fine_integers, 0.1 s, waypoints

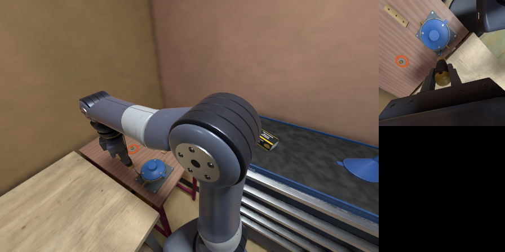R 400 223 201, 1 -1 -100, -100 -9 -1, 31. Base. Camera 19 121 612, 71 -30 -64, -39 -92 0
39961,22338,20115,-23215,21108,-189,3118,0,0,0

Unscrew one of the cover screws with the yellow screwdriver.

40035,21241,20055,-23206,21057,-164,2850,14,-9,1
